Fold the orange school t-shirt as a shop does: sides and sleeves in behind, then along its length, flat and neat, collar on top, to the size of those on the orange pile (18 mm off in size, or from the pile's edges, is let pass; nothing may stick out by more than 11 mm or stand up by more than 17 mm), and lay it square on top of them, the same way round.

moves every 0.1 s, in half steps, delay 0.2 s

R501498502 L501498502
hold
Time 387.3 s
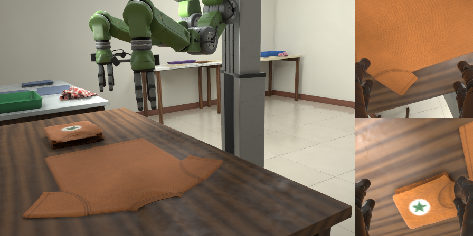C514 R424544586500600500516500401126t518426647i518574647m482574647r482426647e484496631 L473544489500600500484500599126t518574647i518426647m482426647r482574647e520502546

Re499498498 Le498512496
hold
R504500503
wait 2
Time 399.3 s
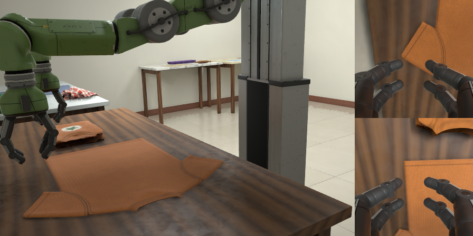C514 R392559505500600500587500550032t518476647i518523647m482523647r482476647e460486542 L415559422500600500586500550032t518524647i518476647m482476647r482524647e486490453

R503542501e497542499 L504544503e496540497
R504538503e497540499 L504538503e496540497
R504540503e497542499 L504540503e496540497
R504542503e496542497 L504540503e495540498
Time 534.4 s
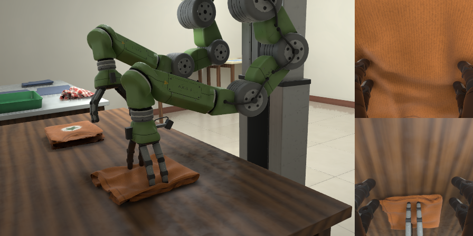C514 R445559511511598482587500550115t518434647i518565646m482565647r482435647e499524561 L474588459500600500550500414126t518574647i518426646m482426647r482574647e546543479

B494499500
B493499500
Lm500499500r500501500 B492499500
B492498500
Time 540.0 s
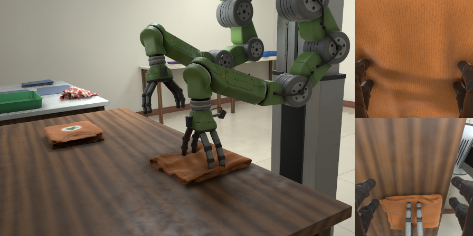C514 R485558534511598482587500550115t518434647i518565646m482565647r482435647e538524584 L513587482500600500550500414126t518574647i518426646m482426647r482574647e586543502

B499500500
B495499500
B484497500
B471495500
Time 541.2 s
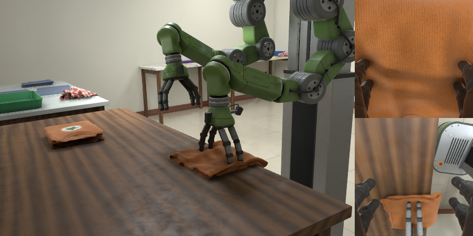C514 R497559541511598482587500550115t518434647i518565646m482565647r482435647e551524592 L527588489500600500550500414126t519574646i518426646m482426647r482574647e598543510

hold
hold
hold
Li500500501
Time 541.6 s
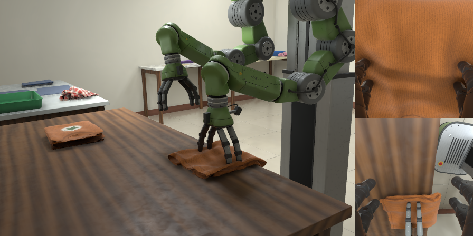C514 R498558542510598482587500550115t518434647i518565646m482565647r482435647e551524592 L527587489500600500550500414126t518574646i518426646m482426647r482574646e599543510

hold
Lt500500501
hold
hold
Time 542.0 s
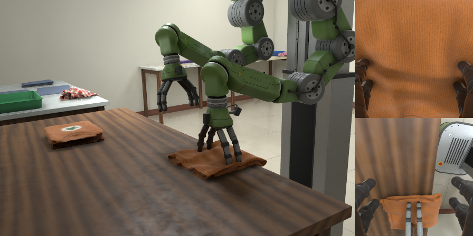C514 R497559541511598482587500550115t518434647i518565646m482565647r482435647e551524592 L526588489500600500550500414126t518574646i518426647m482426647r482574646e599543510

L503500501i500500499
L506500503
L510500506
L513500507
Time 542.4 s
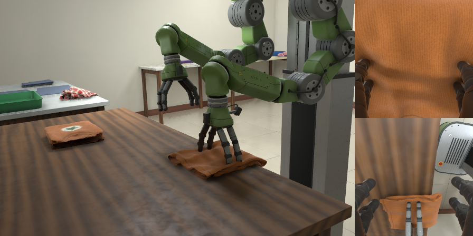C514 R498558541511598482587500550115t518434647i518565646m482565647r482435647e551524592 L527587489500600500550500414126t518574647i518426647m482426647r482574646e599543510

L513500507t501499500
L510500506t501499499
hold
Lt500500499
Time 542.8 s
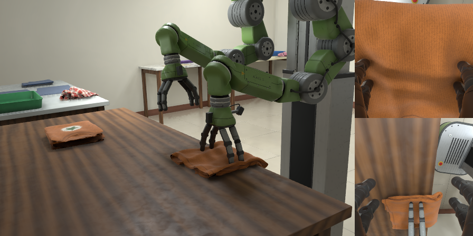C514 R497558541511598482587500550115t518434647i518565646m482565647r482435647e551524592 L528587490500600500550500414126t518574647i518426646m482426647r482574646e601543511

hold
hold
L501492502
L503484501
L503470501t500500501
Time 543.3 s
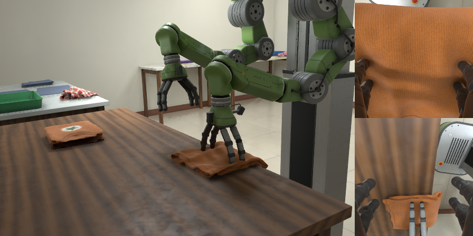C514 R497558541511598482587500550115t518434647i518565646m482565647r482435647e551524592 L529587490500600500550500414126t519574646i518426646m482426647r482574646e601543511

L501458502
L501450502
L503446501
L500448500
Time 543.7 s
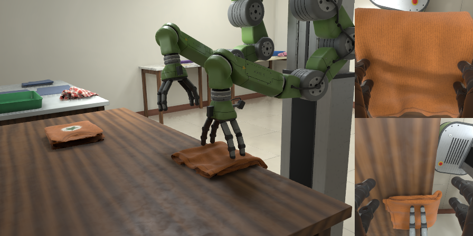C514 R497558541511598482587500550115t518434647i518565646m482565647r482435647e551524592 L529581491500600500551500414126t519574647i518426646m482426647r482574647e601539510

L500454500
L501466502
L503478501
L503490501
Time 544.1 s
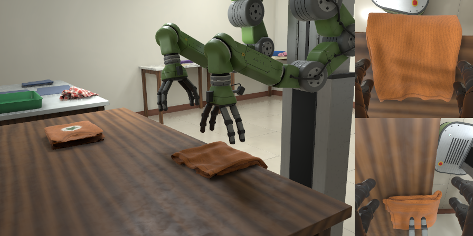C514 R497558541511598482587500550115t518434647i518565646m482565647r482435647e551524592 L529572491500600500551500414126t519574647i518426646m482426647r482574647e600532510

hold
hold
hold
hold
hold
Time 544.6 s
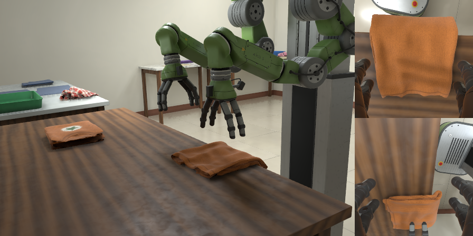C514 R497558541511598482587500550115t518434647i518565646m482565647r482435647e551524592 L529568491500600500550500414126t519574647i518426646m482426647r482574647e600530510

L502500499
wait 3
B497499502
B489496510
B477491521
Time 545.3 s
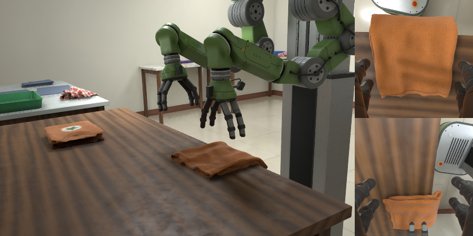C514 R497558541511598482587500550115t518434647i518565646m482565647r482435647e551524592 L529568490500600500550500414126t519574647i518426646m482426647r482574647e599530510

B465487531
B456483540
B449480547
B444477551
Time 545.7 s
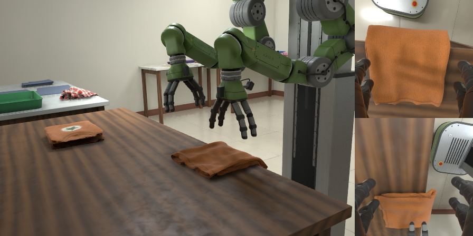C514 R506559541512598483584499555115t518434647i518565646m482565647r482435647e558524595 L540568492500600501555500417126t519574647i518426646m482426647r482574647e611530516

B442476552
B443477552
B446478550
B452480545
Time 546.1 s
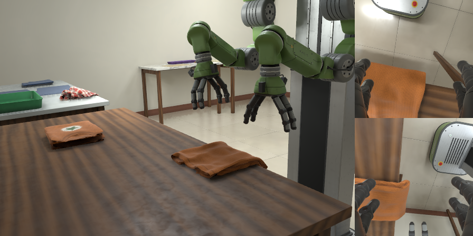C514 R527558544514598484576500565115t518434647i518565646m482565647r482435647e572524605 L568568500500600500566500425126t519574647i518426646m482426647r482574647e636530535

B460484537
B469488528
B480493518
B492497508
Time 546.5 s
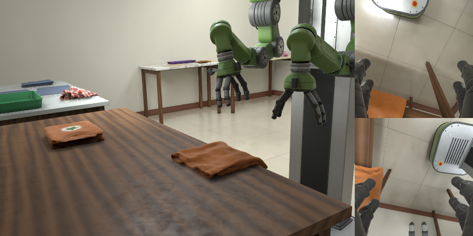C514 R549558550516598486565500576115t518434647i518565646m482565647r482435647e583524616 L595567512499600500576500435126t519574647i518426646m482426647r482574647e656530555

hold
hold
hold
hold
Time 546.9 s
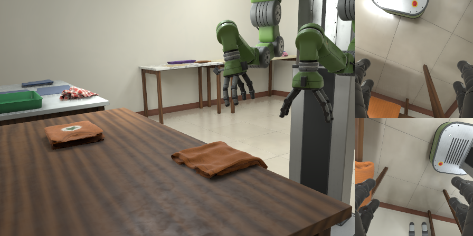C514 R555558552517598487562500579115t518434647i518565646m482565647r482435647e586524618 L603568517500600500579500439126t519574647i518426646m482426647r482574647e661530561

hold
hold
hold
hold
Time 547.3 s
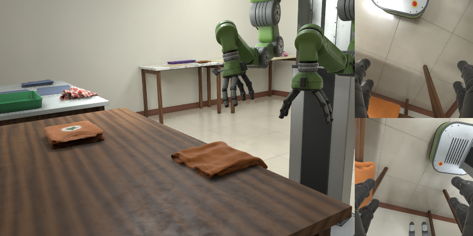C514 R555558552517598487562500578115t518434647i518565646m482565647r482435647e586524618 L603568516500600500579500439126t519574647i518426646m482426647r482574647e661530561

hold
R501500502t500503500i500497500m500498500r500503500 Lt500497500i500503500m500503500r500497500
R503500501498500501500t500508500i500491500m500492500r500508500 L500500500499498503500t500492500i500509500m500508500r500491500
R503504501496500505500t500512500i500489500m500488500r500512500 L496500497500496504500t500489500i500512500m500511500r500488500
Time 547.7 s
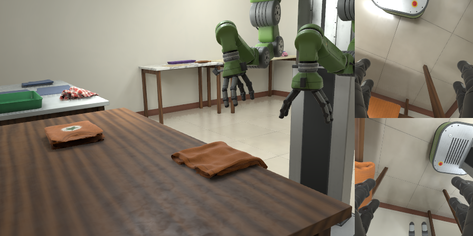C514 R554559552517598487562500578115t518434647i518565646m482565647r482435647e586524618 L603568516500600500579500439126t519574647i518426646m482426647r482574647e661530560

R500506500494502506500i500495500r500505500 L495502496501496506500t500490500i500512500m500511500r500489500
R499510498494502506500i500495500m500496500r500505500 L494504494501494506500t500492500i500512500m500511500r500489500
R500512496492502506500t500495500i500496500m500498500r500503500 L491504491500492509500t500494500i500505500m500510500r500496500
R500514496490502507500t500501501i500486501m500489501r500513501 L490504490501492511500t500495500i500505500m500504500r500496500
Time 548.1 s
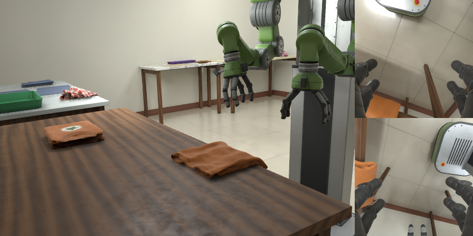C514 R554559551514598484562503578095t518445647i518556646m482555647r482444647e587527619 L602568515497600500580503440108t519563647i518438647m482437647r482562647e661531560

R500516496490504510500t500499499i500499500m500499500r500502500 L489508488500490513500t500495500i500503500m500503500r500496500
R501518493488504511500t500503499i500497500m500496500r500504500 L486508487501488515500t500501500i500508500m500506500r500492500
R500520491486504512500t500502499i500506499m500504499r500495499 L485508485501486515500i500502500m500501500r500499500
R500522491484504513500i500504500 L485510485500486518500t500498500m500500499r500499500
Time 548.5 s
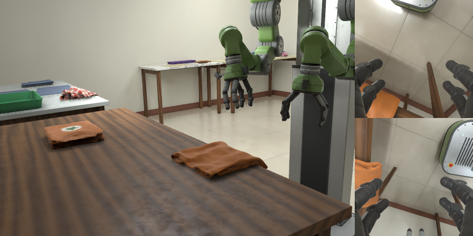C514 R554562550509597479563511577088t518444648i518548647m482550647r482451647e589533622 L600569513491600501583508445095t519556647i518445647m482445647r482556647e661534560

R500524491483504516500 L483510484501484520500t500493500i500507500m500507500r500492500
R502524490483504516500m500502500 L482512483501484520500t500498500i500498500m500499500r500500499
R501526488481506515500 L480514484501482522500t500499499i500498500r500502500
R501528488479506516500 L480516484501482522500
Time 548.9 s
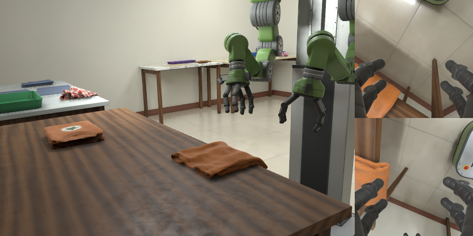C514 R553568547497594467564527572090t518447647i518553647m482552646r482448646e592542626 L595572509477597501587521456088t519554647i518449647m482448647r482551647e661538560

R501528488480506518500 L481516485501482522500
R501526486480506518500 L481516485502480524500
R501526486480506518500 L480516484502480526500
R501528486480504518500 L478518484502480526500
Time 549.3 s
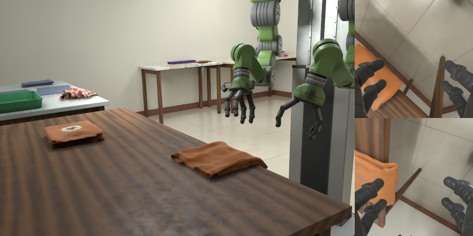C514 R553574544485588455562544565090t518447647i518553647m482553647r482447646e597548634 L590576505461592498588536468089t519553646i518448647m482447647r482553647e663543561

R500528484478504518500 L479518486502478524500
R502526483478506518500 L480520488502478524500
R502524483480506518500 L481520490502480526500
R502526483482506517500 L482520492502480526500
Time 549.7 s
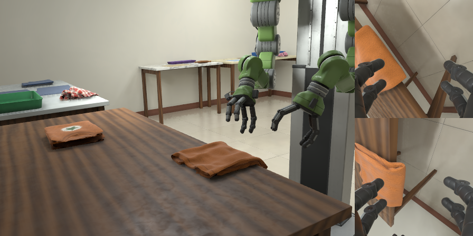C514 R552580539472577443557561555090t518447647i518553647m482553647r482447646e602552642 L585579501446584493583552483089t519553646i518448647m482447647r482553647e665547564

R502526483482506517500 L482520492502480524500
R502524483482504517500 L483520493502480524500
R502522483482504517500 L484518495502480524500
R503520485483504516500 L484518495502480524500
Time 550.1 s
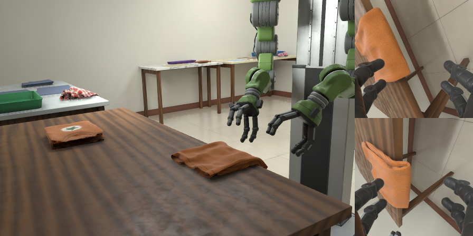C514 R552585535460564435551575542090t518447647i518553647m482553647r482447646e603554648 L580584498433573485574567496089t519553646i518448647m482447647r482553647e668550568

R505518484486504512500 L485520497501482522500
R503516485488504511500 L487520498501482520500
R503516485488502511500 L487518498501484520500
R503514485490502510500 L488516499501486520500
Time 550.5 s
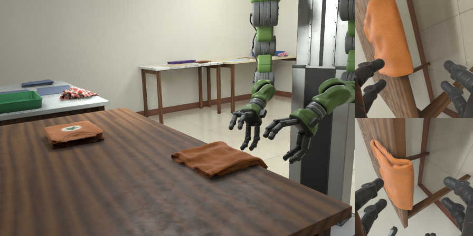C514 R553589532452553430544584533090t518447647i518553647m482553647r482447646e603556650 L576587496425562477563578506089t519553646i518448647m482447647r482553647e671552572

R502512487490502507500 L488514499502486517500
R502510487492502506500 L489514501501486515500
R503510489494502506500 L491512500500488513500
R504506491 L494510501499490512500
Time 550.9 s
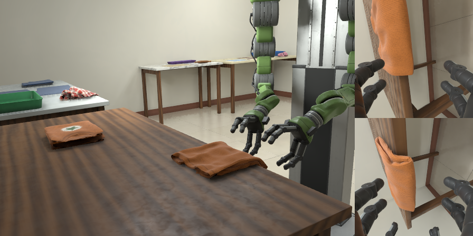C514 R553592528447543427538589525090t518447647i518553647m482553647r482447646e602558648 L573591495420552469550585514089t519553646i518448647m482447647r482553647e674553573

R503506494498500501500 L494508501501492511500
R502504495 L496506502500494509500
R500504496 L498504501501496506500
R501502497 L498502501500496504500
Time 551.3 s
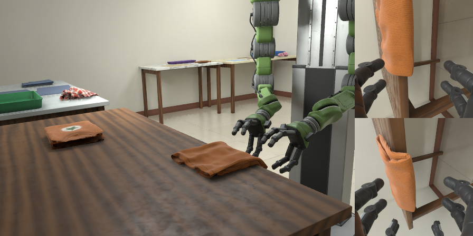C514 R553594525445538426535591521090t518447647i518553647m482553647r482447646e601559647 L571593495419544462539590519089t519553646i518448647m482447647r482553647e675554574

L498502501
hold
R500498500
hold
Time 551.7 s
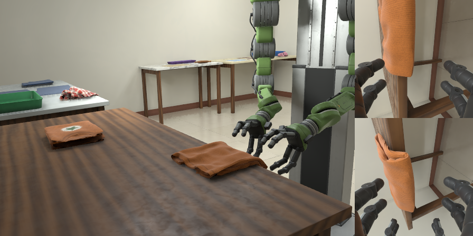C514 R553594524445538426535591521090t518447647i518553647m482553647r482447646e601559646 L570594495418541460535591520089t519553646i518448647m482447647r482553647e675554574

hold
R497500499 L495498498
R491500496 L488498495
R482498492 L482498492
R474498489 L476498488
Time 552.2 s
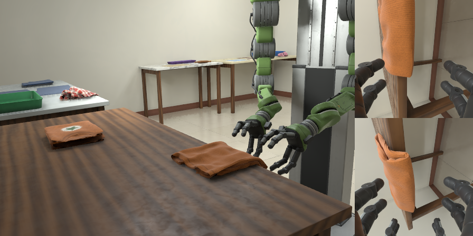C514 R553594524445538426535591521090t518447647i518553647m482553647r482447646e601559645 L570594495418541459535591520089t519553646i518448647m482447647r482553647e675554573

R467500486 L466498484
R465500480 L463500481
R462498479 L462498479
R461498482 L460498480
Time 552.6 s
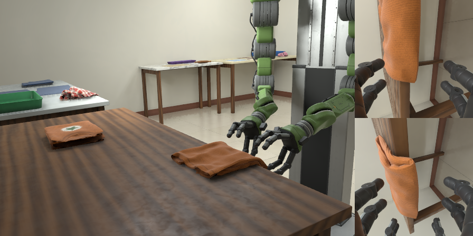C514 R548595521445538426535591521090t518447647i518553647m482553647r482447646e600559642 L564594492418541459535591520089t519553646i518448647m482447647r482553647e671555569

R467498486 L466498482
R473496487 L472498486
R482498492 L482498492
R488498495 L488498495
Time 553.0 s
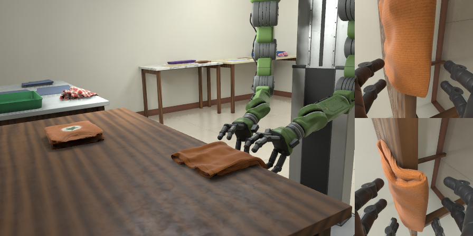C514 R539595517445538426535591521090t518447647i518553647m482553647r482447646e599559635 L555595487418541459535591520089t519553646i518448647m482447647r482553647e664555563

R495498498 L495498498
hold
hold
hold
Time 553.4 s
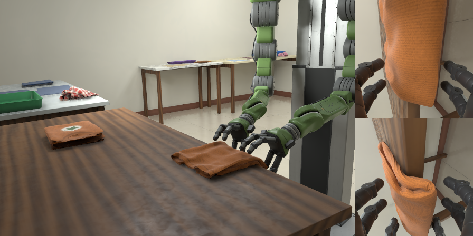C514 R536594515445538426535591521090t518447647i518553647m482553647r482447646e598559633 L552595486418541459535591520089t519553646i518448647m482447647r482553647e661555560

hold
R497498499t500504500i500498500m500497500r500504500 L497498499t500497501i500503500m500502500r500498500
R495496498t500506500i500496500m500495500r500506500 L495496498t500494501i500505500m500504500r500496500
R495494498t500505500i500496500m500495500 L495494498t500495500
R495494498i500495500m500495500r500506500 L495492498i500505500m500504500r500496500
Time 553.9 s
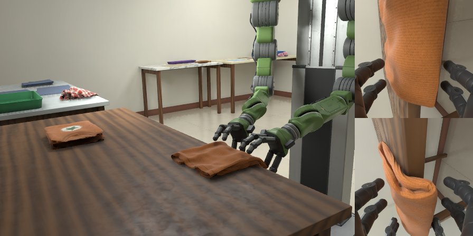C514 R536594515445538426535591521087t518449647i518553647m482552647r482448646e597559633 L552594485418541459535591520086t519551647i518449647m482448647r482552647e661555560

R496492497i500495500m500495500r500506500 L495492498i500505500m500504500r500496500
R496490497t500501500i500495500m500495500r500506500 L497490499t500499500i500505500m500504500r500496500
R498488501t500502500i500495500m500495500r500505500 L500490500t500498500i500505500m500504500r500496500
R501488502t500503500i500495500m500495500r500505500 L503490501t500497500i500505500m500504500r500495500
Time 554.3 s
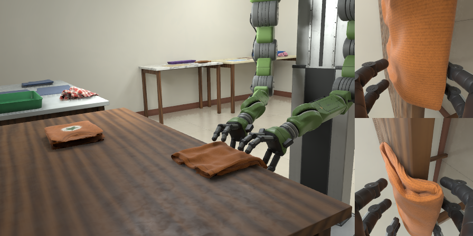C514 R534593514445538426536591521078t518453647i518547647m482546647r482456646e597558632 L550593485418541459535591520076t519547647i518455647m482452647r482548647e660555559

R504488503t500503500i500495500m500495500r500505500 L504488503t500497500i500505500m500504500
R504488503t500504500i500495500m500495500r500505500 L504486503t500496500i500505500m500505500r500495500
R505488504t500505500i500495500m500495500r500505500 L502486504t500495500i500505500m500505500r500495500
R505488504t500505500i500495500m500495500r500505500 L505488504t500495500i500505500m500505500r500495500
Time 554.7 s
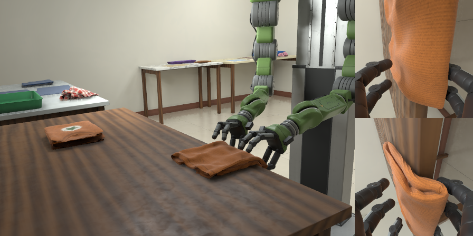C514 R534591514445538426536591521071t518456647i518542647m482541647r482461646e597558632 L551591485418541460536591520069t519544647i518459647m482456647r482543647e660555560

R504488503t500505500i500495500m500495500r500505500 L505490504t500495500i500505500m500505500r500495500
R505490502t500505500i500495500m500495500r500505500 L504490503t500495500i500505500m500505500r500495500
R504492503t500505500i500495500m500495500r500505500 L504490503t500495500i500505500m500505500r500495500
R504492503t500505500i500495500m500495500r500505500 L504492503t500495500i500505500m500505500r500495500
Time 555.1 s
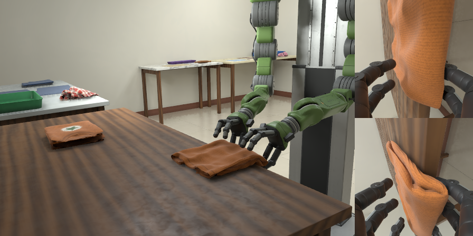C514 R535589514445538426536591521060t518461647i518537647m482536647r482466646e597558633 L551589485418541459536591520058t519539647i518465647m482462647r482538647e661554560

R502494504t500505500i500495500m500495500r500505500 L502494504t500495500i500505500m500505500r500495500
R502496504t500505500i500495500m500495500r500505500 Lt500495500i500505500m500506500r500494500
Rt500505500i500495500m500495500r500504500 L501498502t500495500i500505500m500506500r500494500
Rt500505500i500494500m500495500r500504500 Lt500495500i500505500m500506500r500494500
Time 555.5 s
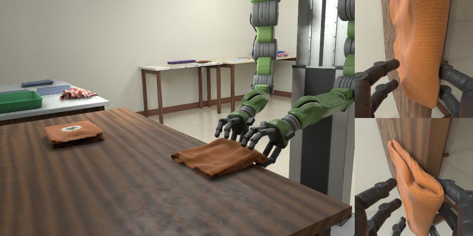C514 R536587515445538426535591521048t518467647i518531647m482531647r482472646e598558633 L552587485418541459535591520046t519533647i518470647m482467647r482533647e662554561

Rt500505500i500494500m500495500r500504500 Lt500495500i500505500m500506500r500494500
Rt500505500i500495500m500495500r500504500 Lt500495500i500505500m500506500r500494500
Rt500505500i500494500m500495500r500504500 Lt500495500i500505500m500506500r500494500
Rt500505500i500494500m500495500r500504500 Lt500495500i500505500m500506500r500494500
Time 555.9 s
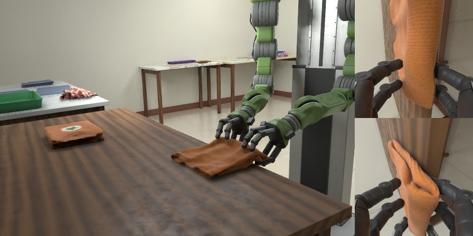C514 R536587515445538426535591521034t518474647i518524647m482525647r482477646e598558633 L552587485418541459535591520033t519526647i518477647m482475647r482525647e662554561

Rt500505500i500494500m500495500r500504500 Lt500495500i500505500m500506500r500494500
Rt500505500i500494500m500495500r500504500 Lt500495500i500505500m500506500r500494500
Rt500505500i500494499m500495500r500504500 Lt500495500i500505500m500506500r500494500
Rt500505500i500493499m500494500r500504500 Lt500495500i500505500m500506500r500494500
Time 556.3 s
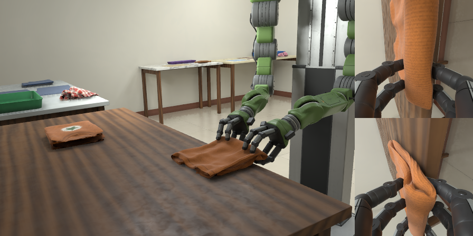C514 R536587515445538426536591521023t518481647i518519647m482519647r482482646e598558633 L552587485418541459535591520021t519520647i518482647m482481647r482519647e662554561

Rt500505500i500493499m500494500r500505500 Lt500495500i500506500m500507499r500493499
Rt500505500i500493499m500494499r500505500 Lt500495500i500506500m500507499r500493499
Rt500505500i500494500m500493499r500505500 Lt500494500i500506500m500507499r500493499
Rt500505500i500494500m500492499r500506500 Lt500494499i500507499m500507499r500493499
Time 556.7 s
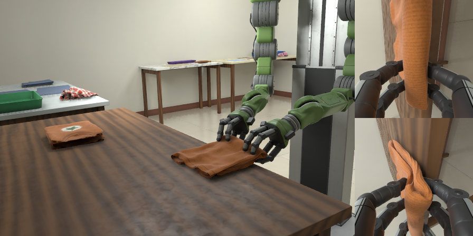C514 R536587515445538426536591521012t518486647i518513647m482515648r482485647e598558633 L552587485418541459535591520011t519515647i518487647m482487647r482514647e662554561

Rt500506499i500493499r500507499 Lt500493499i500508499m500507499r500493499
Rt500507499i500492499m500491499r500508499 Lt500495499i500508499m500507499r500492499
Rt500503499i500496499m500492499r500508499 Lt500495498i500506497m500506497r500494497
Rt500502499i500496498m500491499r500508499 Lt500490496i500514494m500513494r500486494
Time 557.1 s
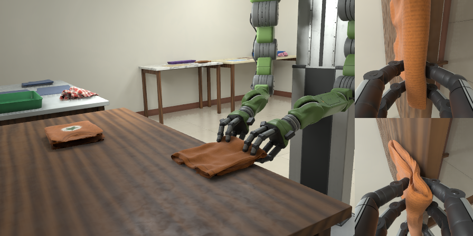C514 R536587515445538426535591521007t518489648i518512648m482511648r482488648e598558633 L552587485418541459535591520007t519512648i518489649m482489648r482511649e662554561

Rt500504498i500493497m500494497r500505497 Lt500485493i500520490m500520490r500480490
Rt500509496i500487494m500488494r500512494 Lt500484493i500522490m500521490r500478490
Rt500514495i500481492m500482491r500518491
Rt500516493i500478490m500478489r500522490
Ri500478490r500521490
hold
R501490502e500492500 L501490502e500496500
R501476502e500478500 L501476502e500480500
R501462502e500466500 L501460502e500466500
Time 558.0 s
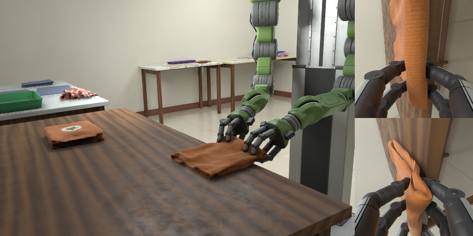C514 R536587515445538426535591521005t518490648i518511648m482510648r482489648e598558633 L552587485418541459535591520005t519512648i518491648m482490647r482510648e662554561

R501450502e500460500 L503450501e500460500
R501450502e500460500 L503452501e500460500
R501456502e500460500 L501454502e500460500
R501462502e500462500 L501460502e499460498
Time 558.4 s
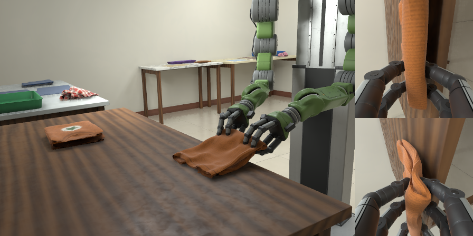C514 R536579515445538426536591521005t518490648i518511648m482510648r482489648e598551633 L552580486418541460535591520005t519512648i518491648m482490647r482510648e662548561

R501462502e499462498 L501462502e499460498
R500460500e499462498 L501462502e500462500
R500460500e499460498 L501460502e499462498
R501470502e500462500 L501470502e499462498
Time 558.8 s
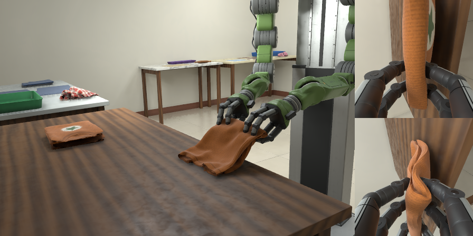C514 R536571515445538426536591521005t518490648i518511648m482510648r482489648e598543633 L552571486418541460536591520005t519512648i518491648m482490647r482510648e662539561

Re500476500 Le499476498
hold
hold
L500496500
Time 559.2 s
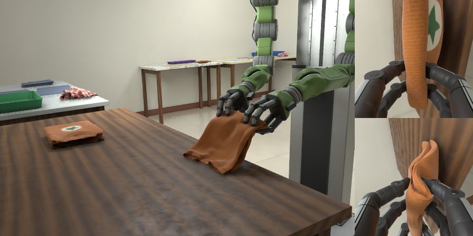C514 R536565515445538426535591521005t518490648i518511648m482510648r482489648e598535633 L552565486418541459535591520005t519512648i518491648m482490647r482510648e662532561

hold
hold
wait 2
R501496502 L501496502
hold
